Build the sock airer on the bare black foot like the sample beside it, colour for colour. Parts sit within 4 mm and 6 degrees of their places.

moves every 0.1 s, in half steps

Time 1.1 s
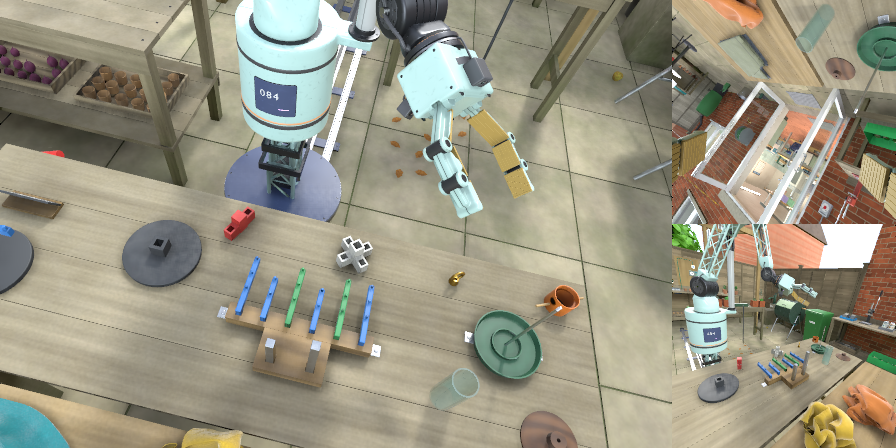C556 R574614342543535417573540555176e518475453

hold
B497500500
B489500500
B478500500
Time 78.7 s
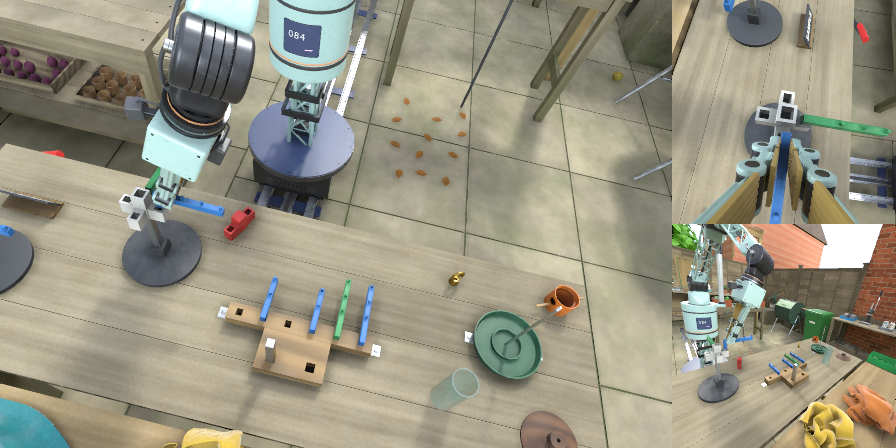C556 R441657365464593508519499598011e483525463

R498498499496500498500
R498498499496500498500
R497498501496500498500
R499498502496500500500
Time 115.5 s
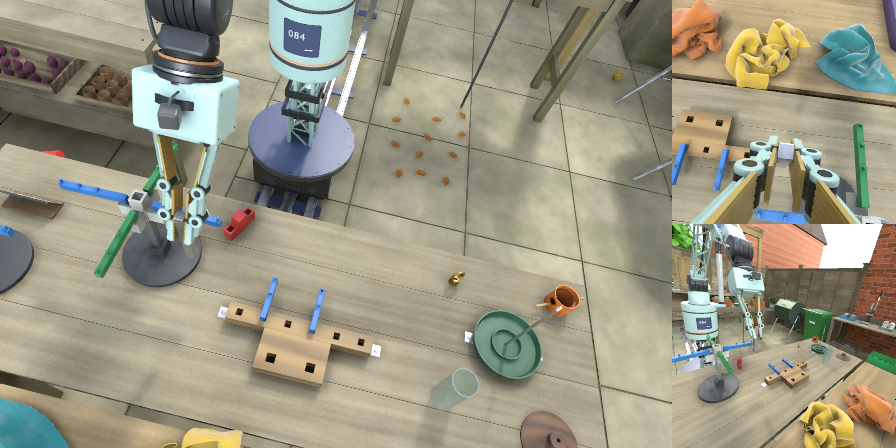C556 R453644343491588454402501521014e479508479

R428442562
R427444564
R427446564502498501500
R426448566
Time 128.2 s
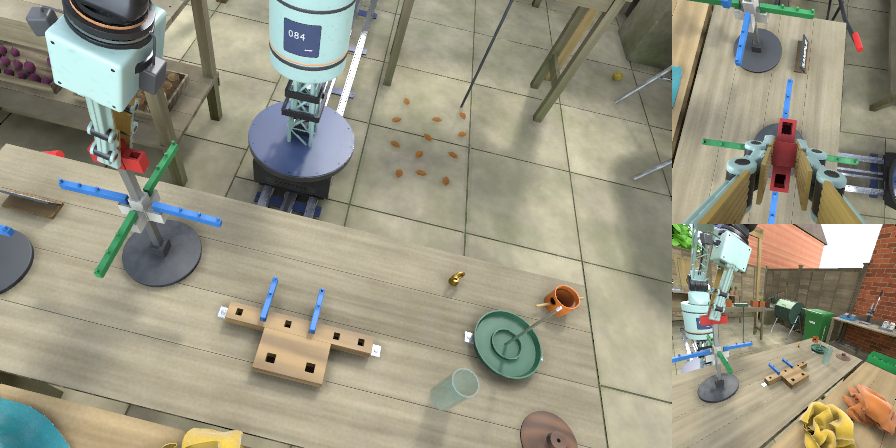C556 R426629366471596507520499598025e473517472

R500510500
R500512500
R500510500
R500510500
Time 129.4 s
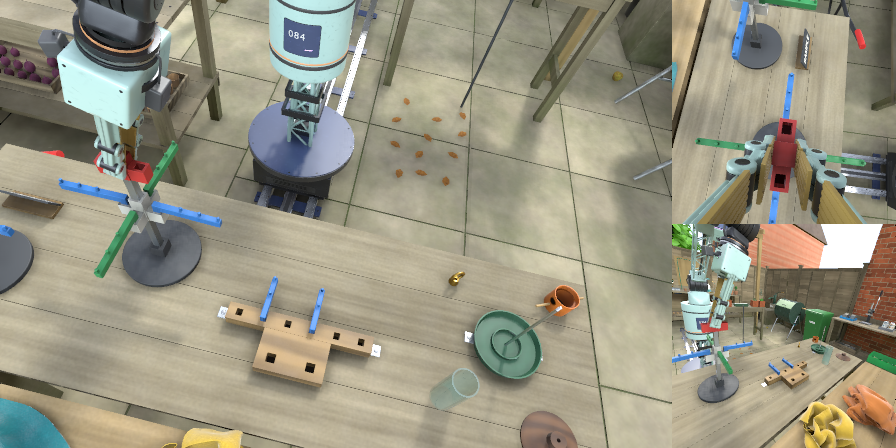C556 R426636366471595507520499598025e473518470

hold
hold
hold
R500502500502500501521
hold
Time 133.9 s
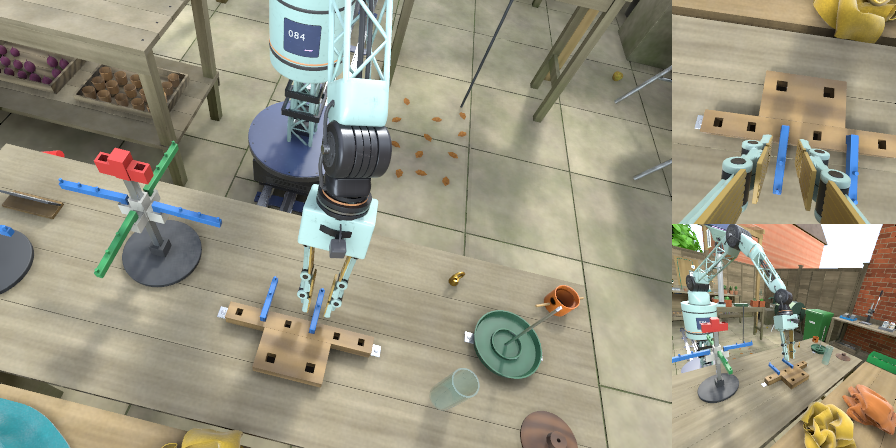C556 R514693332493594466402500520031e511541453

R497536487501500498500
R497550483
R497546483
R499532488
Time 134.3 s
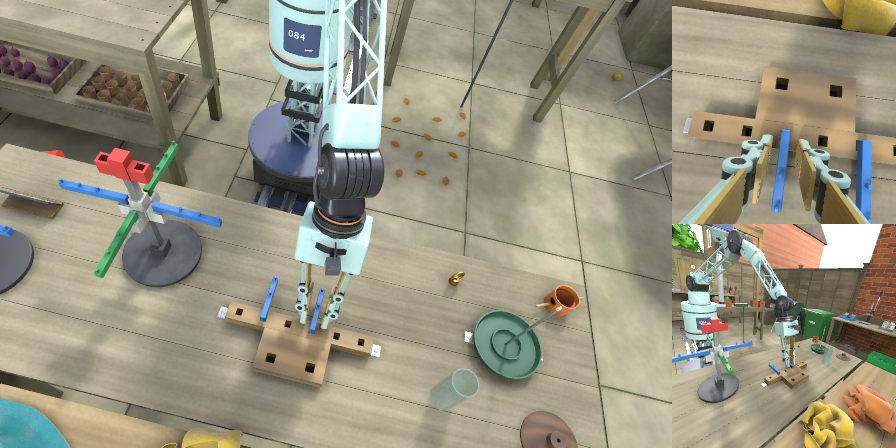C556 R513702329493594468402500520031e511548449

R499518493
hold
hold
R500502500498500499490
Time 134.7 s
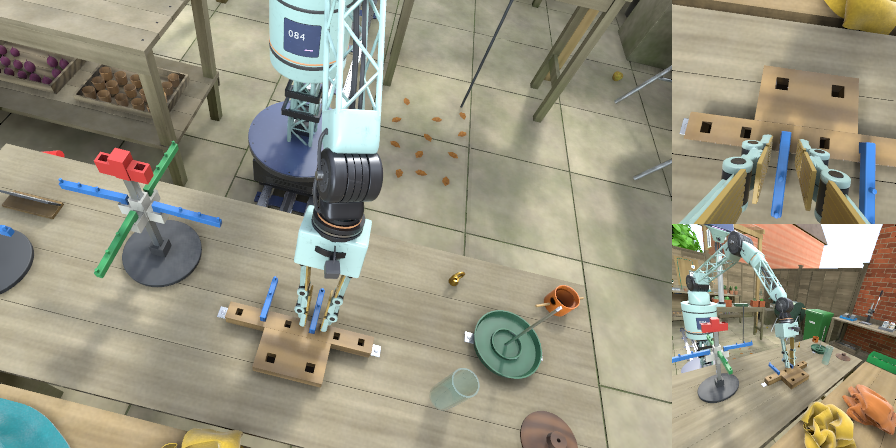C556 R513703329493594467402500520031e511550449

R500502500500500500490
R498502499500500500490
hold
R500502500500500500479
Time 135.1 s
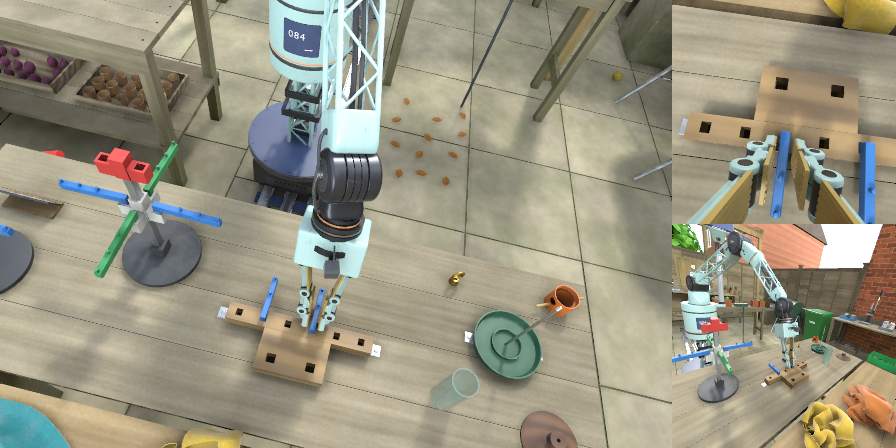C556 R513703329493594467402500520018e511550449

hold
R501500498
hold
R500498500
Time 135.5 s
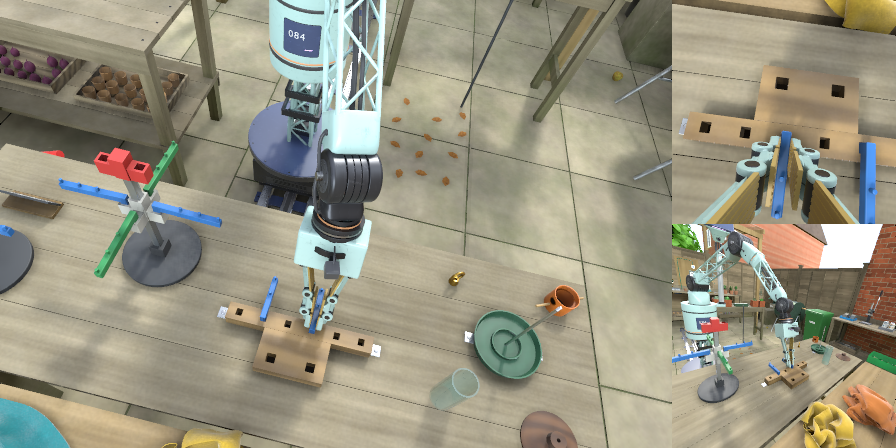C556 R513703329493594467402500520011e511550449

R500484500
R500466500
R500444500
R500436500
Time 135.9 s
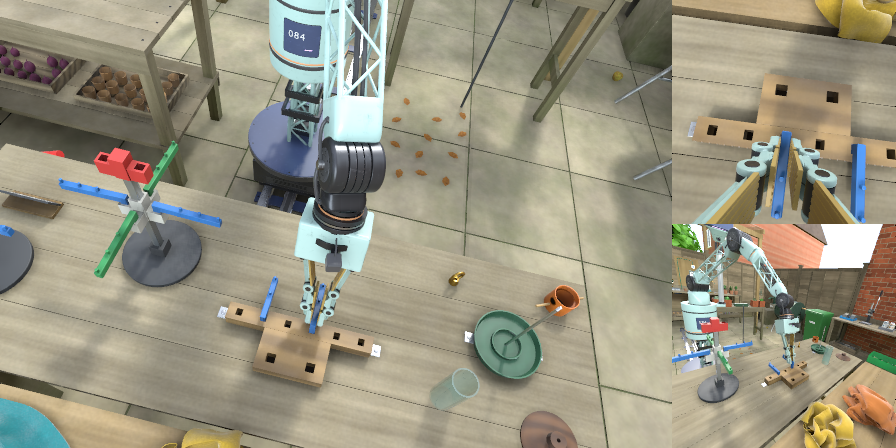C556 R513697329493594467402500520011e511546450

R500438500
R500452500
R501476498500500500500
hold
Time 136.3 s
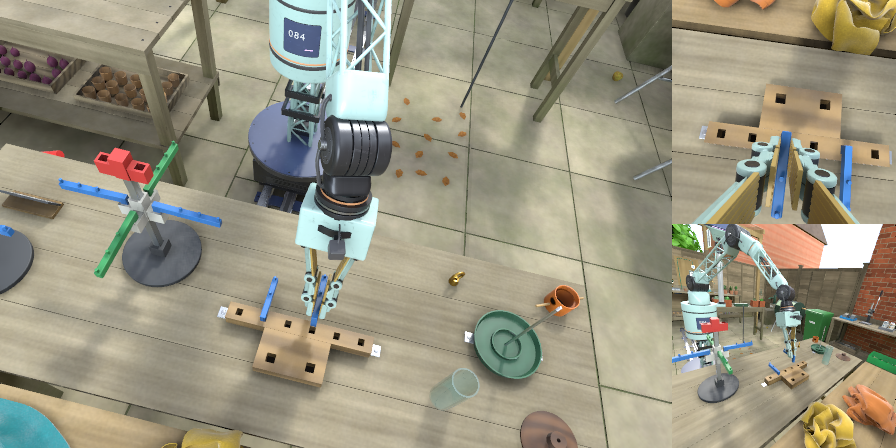C556 R513687329493594467402500520011e510540454

hold
hold
R486486506500502500500
R470472514500506500500
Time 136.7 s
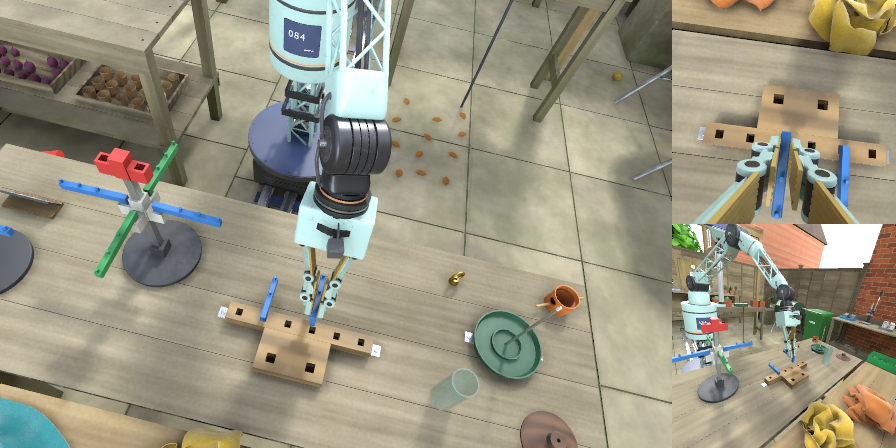C556 R512686329493594466402500521011e510540454

R454454524501516498500
R443448527503528499500
R439444527504536500500
R440446526504540502500
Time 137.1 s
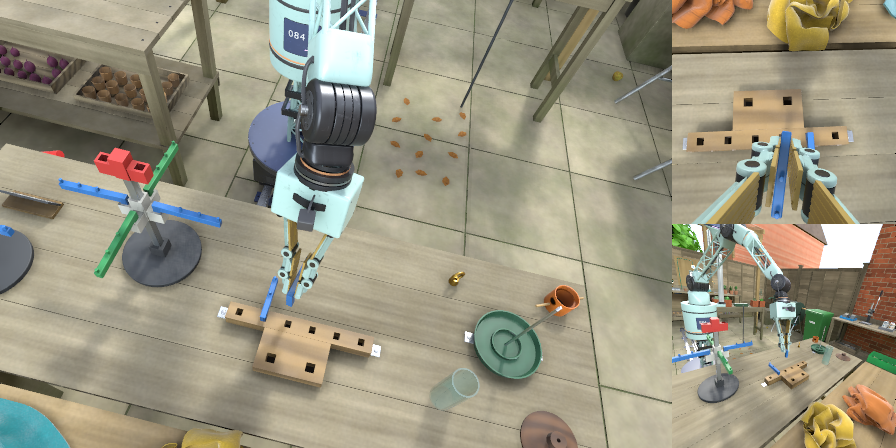C556 R500674334488594468408502540011e506531459

R443448527504542502500
R443448527503542504500
R443446527503542504500
R442446526504542502500
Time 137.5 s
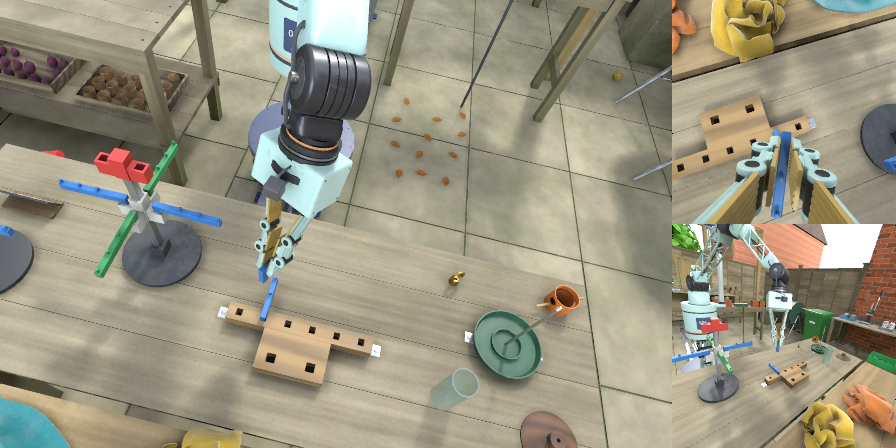C556 R489664340479594474424501565011e503524463

R442446526502542501500
R442448526502542501500
R443448527502542501500
R443446527504542502500
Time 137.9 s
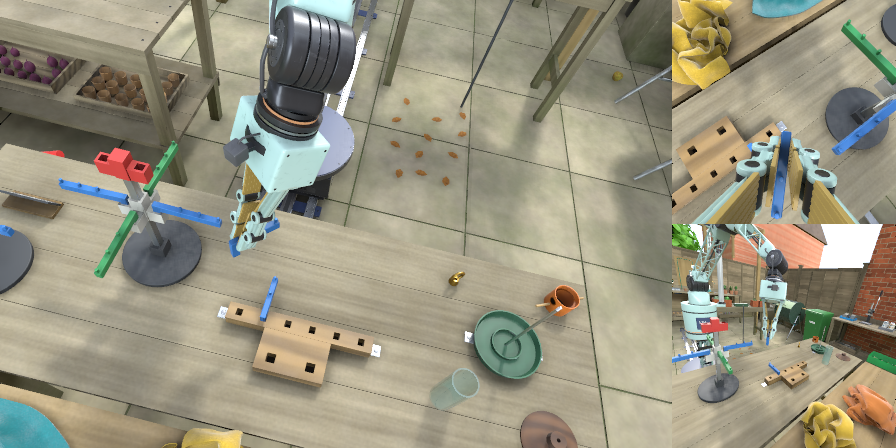C556 R478654345474595480443502582011e499520467

R442444526504542502500
R443448525504540502500
R442450526504540502500
R443448527502542501500
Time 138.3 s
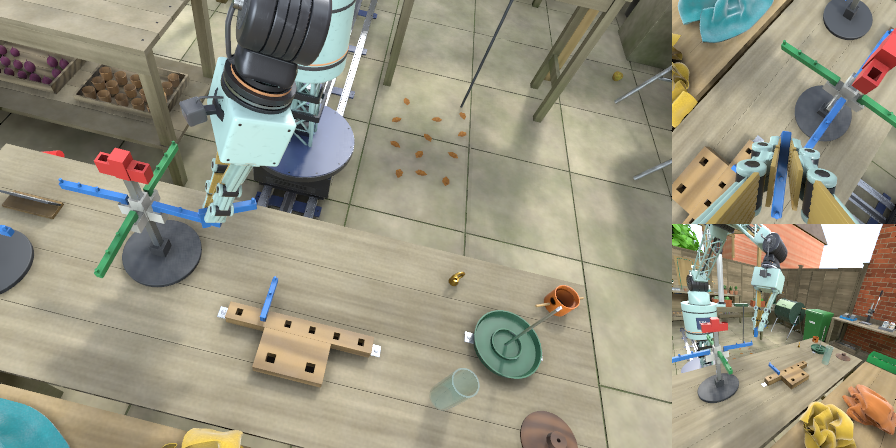C556 R466643350470595489469501595011e495518468

R442448526502542501500
R442448526502542501500
R442450526504540502500
R441450528502540501500
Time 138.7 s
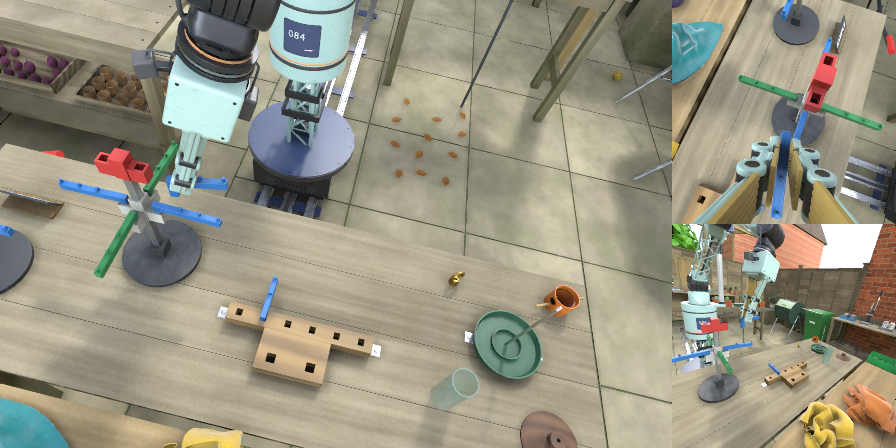C556 R453631357469595500502501600011e489517469

R435448532502536501500
R431448534502530501500
R442470526502518501500
R462498517
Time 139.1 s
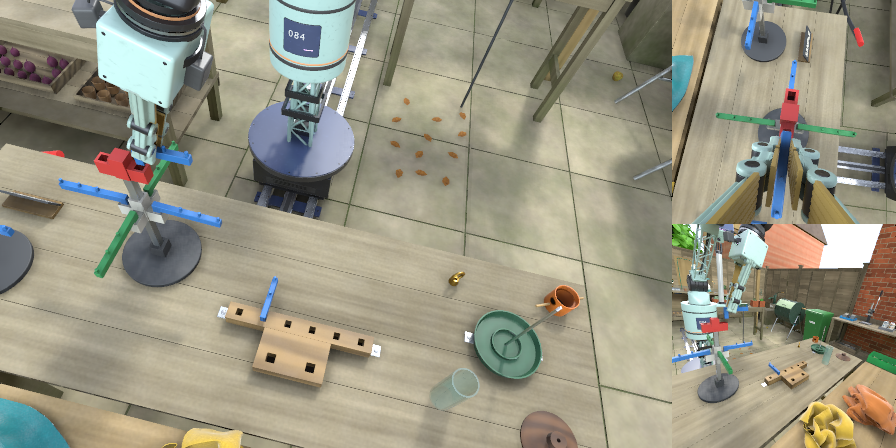C556 R440622363470595505520501598011e482515472

R483514507
R496512503
R500506500501500503500
hold
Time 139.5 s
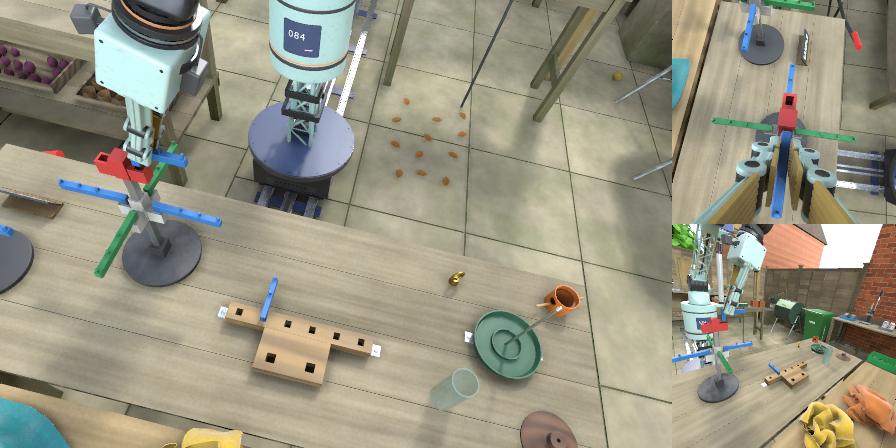C556 R439625363468595506520500598011e481516471

hold
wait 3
R502504501
R502508501500502500500
R502510501
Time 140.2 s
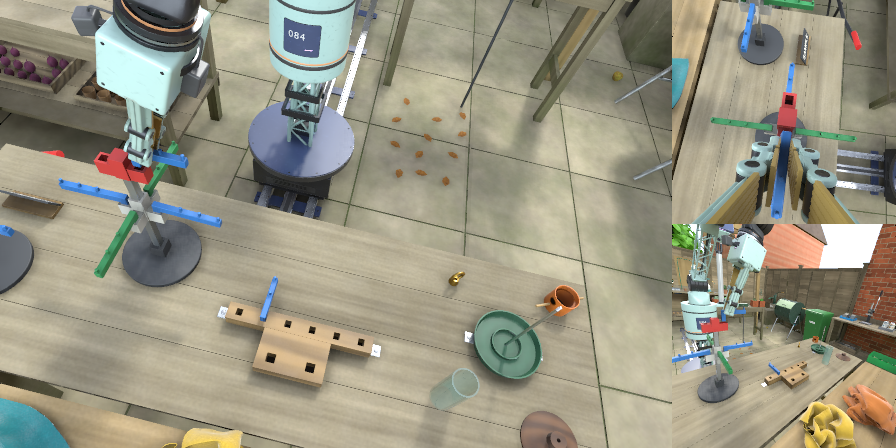C556 R439625363469595507521500598011e481516471

R500510500
R500510500
R500512500
R500512500
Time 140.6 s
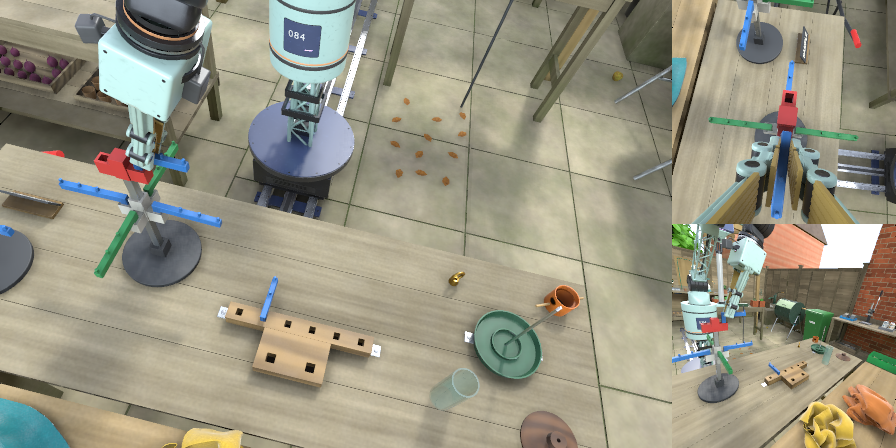C556 R439627363469595507521500598011e481517470

R500512500
R500510500
R500510500
R500510500
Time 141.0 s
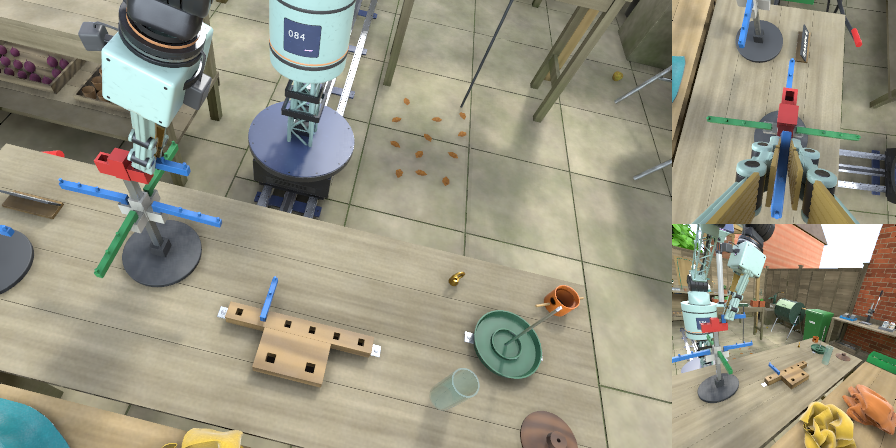C556 R439630363468595507521500598011e481517470

R500512500
R500512500
R500512500
hold
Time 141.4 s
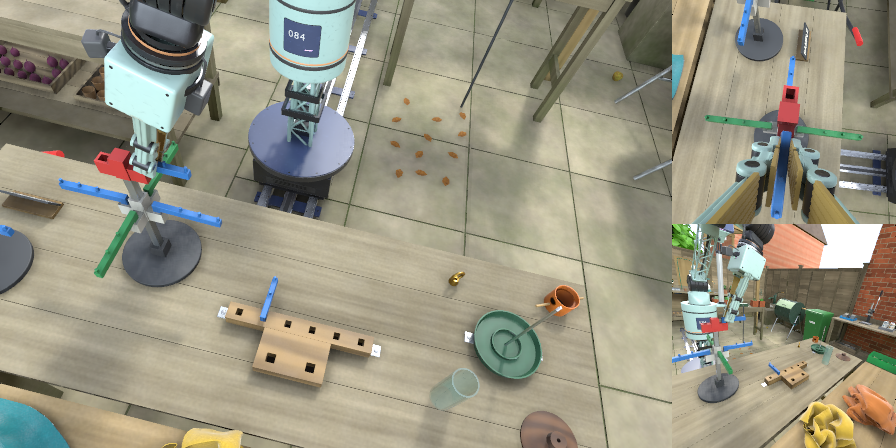C556 R439632363469595507521500598011e481518469

hold
hold
hold
R500502500500500500520
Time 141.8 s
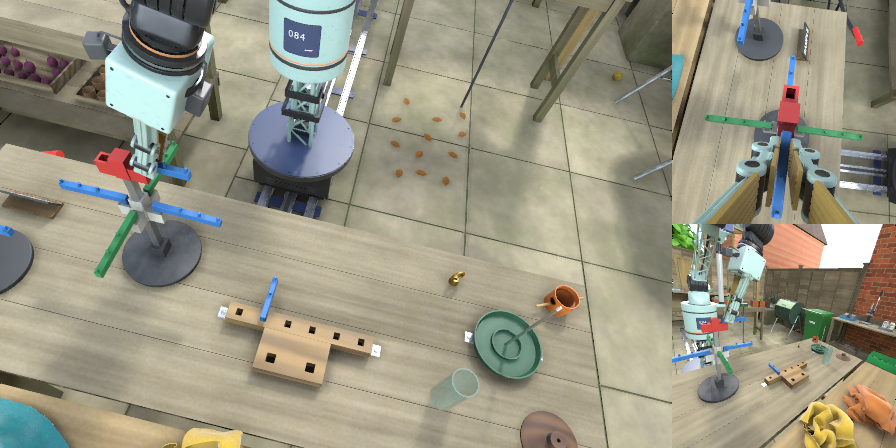C556 R439633363469595507521500598011e481518469

hold
hold
hold
R502496501
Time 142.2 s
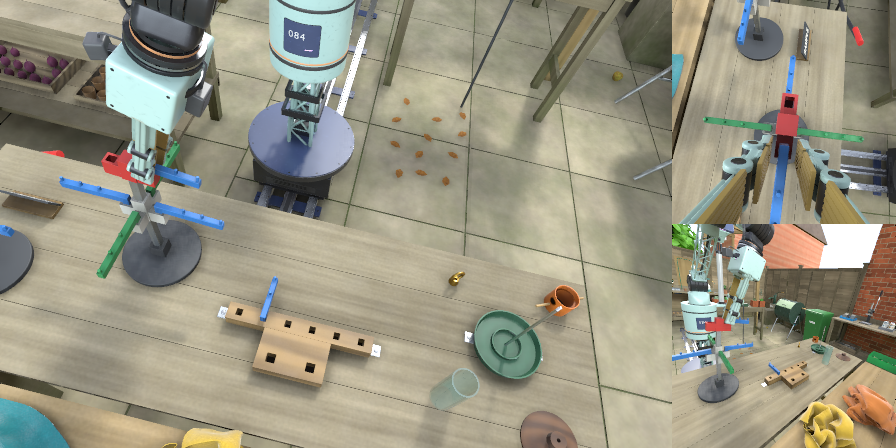C556 R439633363469595507521500598031e481518469

R507480499
R515462497500498500500
R536444487500492500500
R556436477500486500500
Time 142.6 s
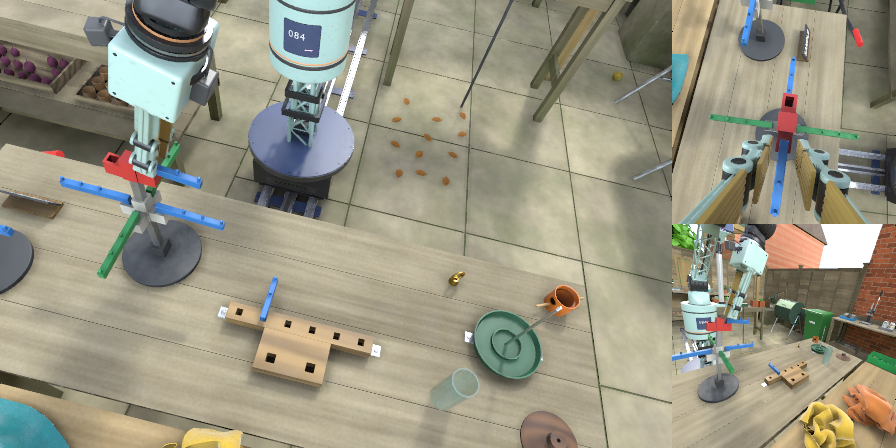C556 R443626362469595506518500598031e483516471

R574446470500474500500
R580468466502464501500
R581486465502460501500
R582496463500460500500
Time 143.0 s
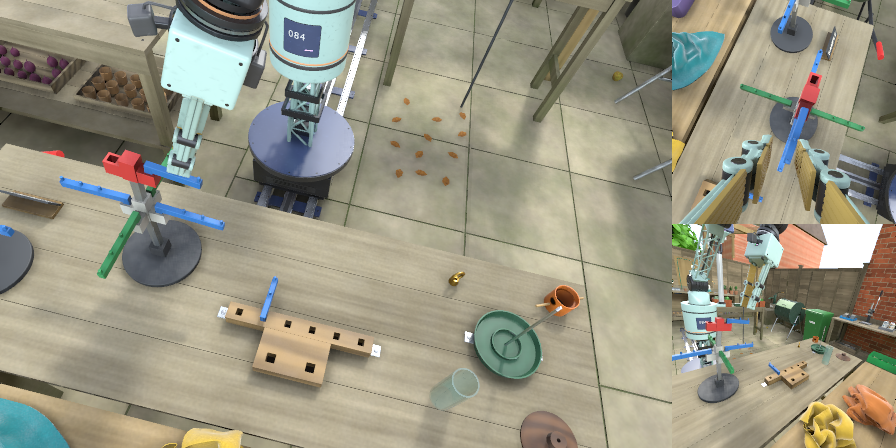C556 R459618356468595499496499600031e492514472

R579504464498460499500
R576516465498460499500
R569534466498460499500
R560552470498460499500
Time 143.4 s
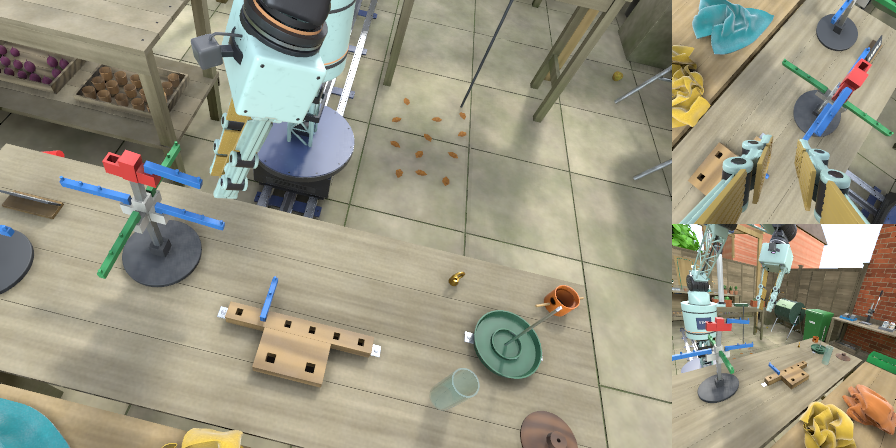C556 R473620349468594491471499596031e500514471

R547568474498460499500
R538578479496460498500
R530582481496460498500
R522584484496460498500
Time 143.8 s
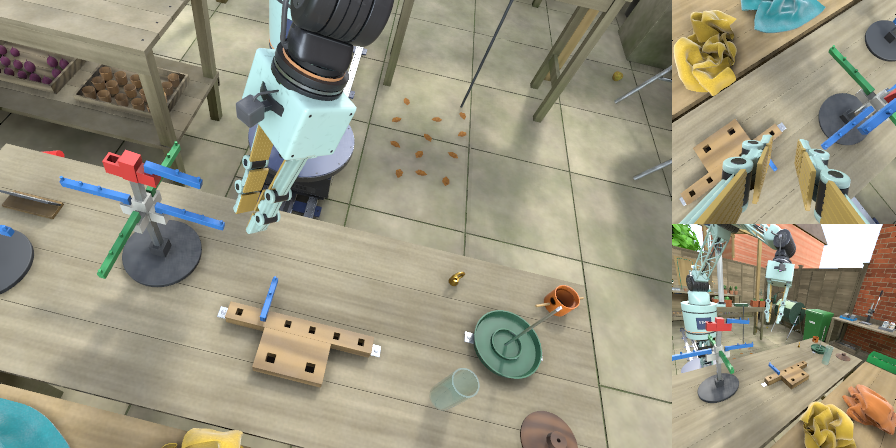C556 R483634344471594483445499584031e503516470

R516586486498458499500
R513586488499458497500
R512586490497460496500
R507588490497460496500
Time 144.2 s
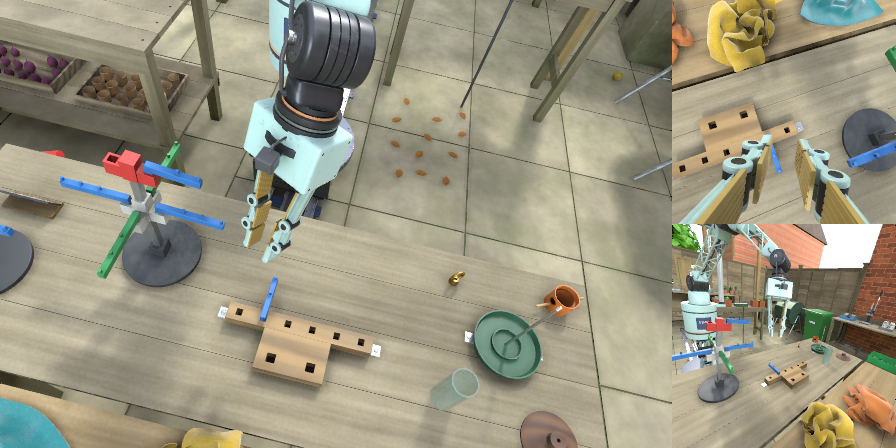C556 R487654341479594474421499561031e502519467

R506590492496460498500
R504590493498460499500
R503590495498460499500
R501592494499462497500
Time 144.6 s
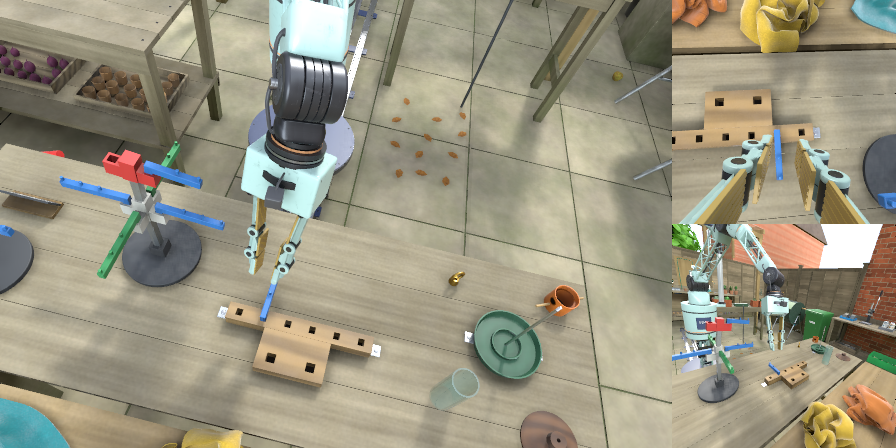C556 R488673339487594469407499536031e499526462

R499592493499470497500
R498590495499480497500
R499568497496490498500
R498540499
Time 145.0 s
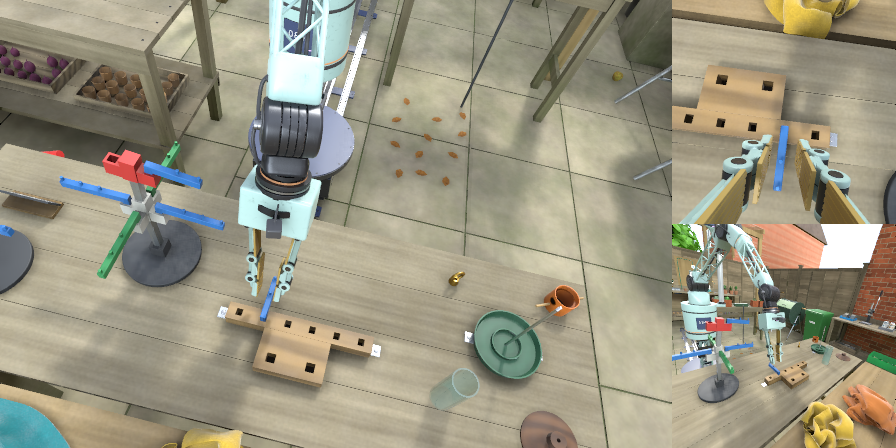C556 R488691338493594467402499520031e496535456

R500514500498500499500
R500508500
hold
hold
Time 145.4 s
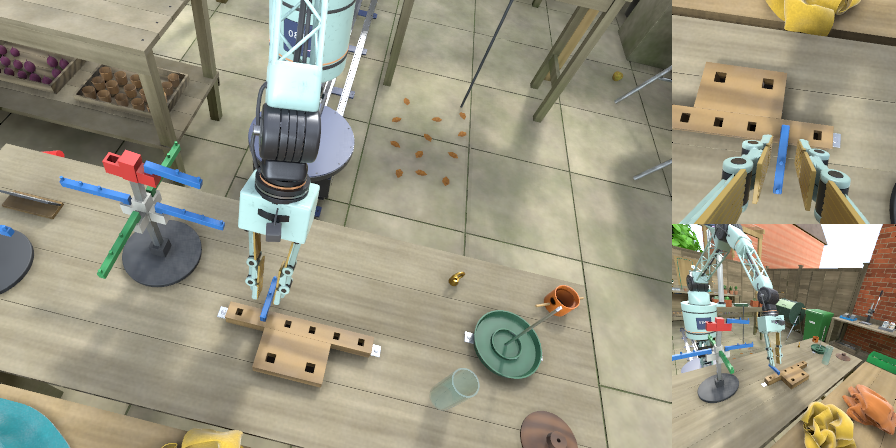C556 R488693338493594466402500520031e496536456

R499518493
R496536487
R496550482
R496544482500498500500
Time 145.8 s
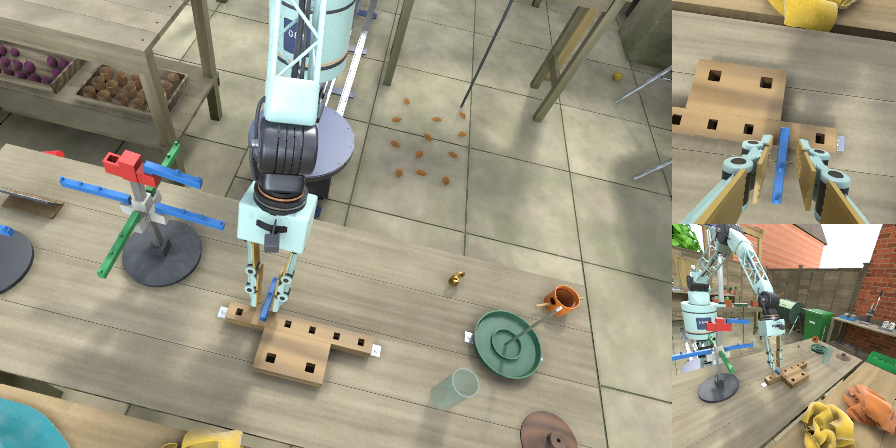C556 R488699335493594467402500520031e496541452

R499530488
R499516493
R500504500
hold
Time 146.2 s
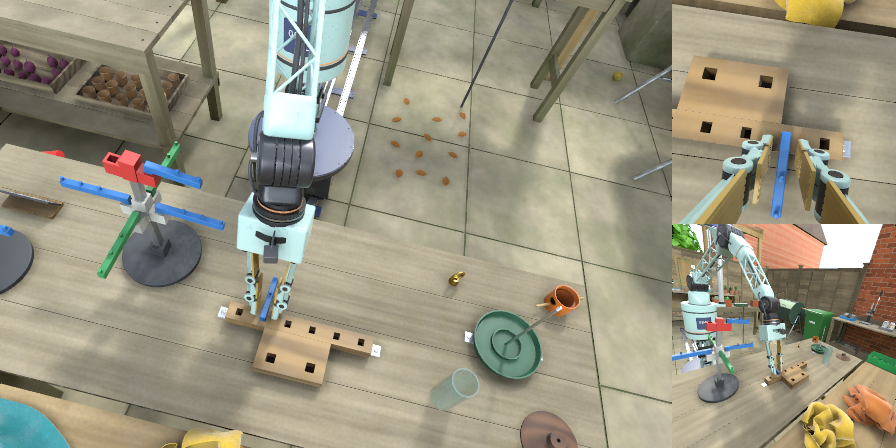C556 R488703334493594467402500520031e495545450

hold
R498502499500500500469
hold
hold
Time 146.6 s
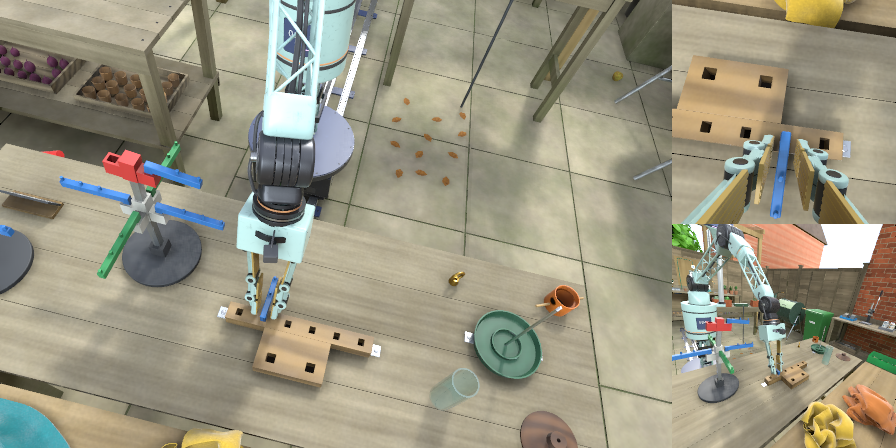C556 R487703334493594467402500520022e495545450

hold
hold
hold
R500498500
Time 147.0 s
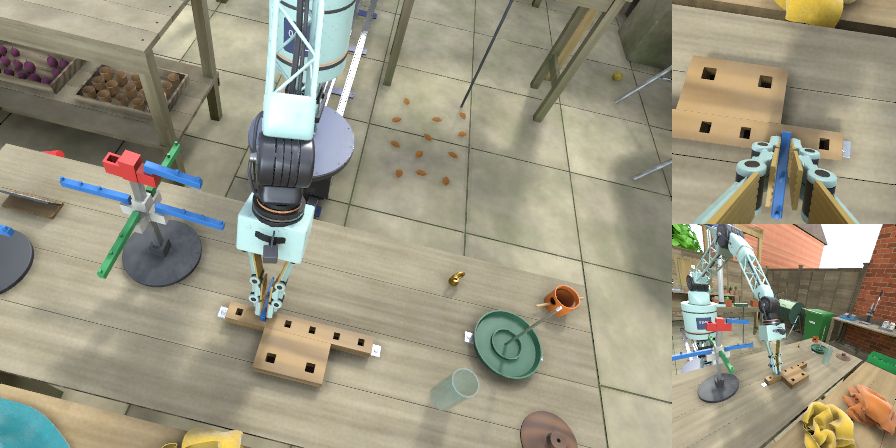C556 R487703334493594467402500520011e495545450

R500484500
R500466500
R500444500
R500436500
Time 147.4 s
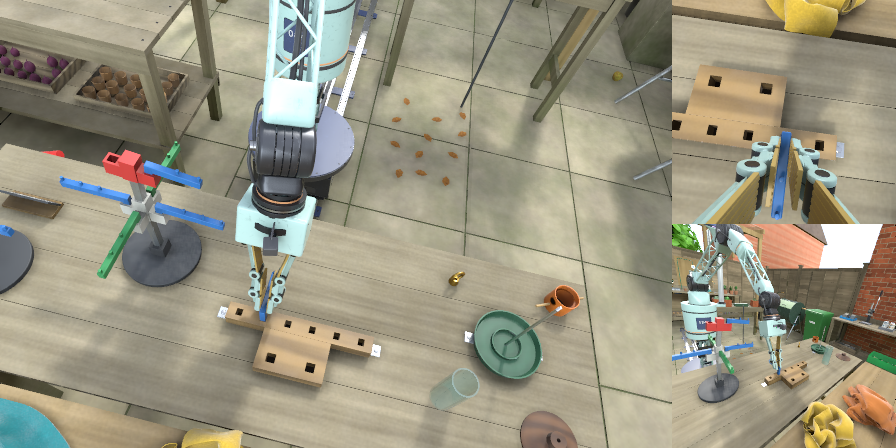C556 R487695334493594466402500520011e495541453

R500440500
R500452500
R500474500
R500490500
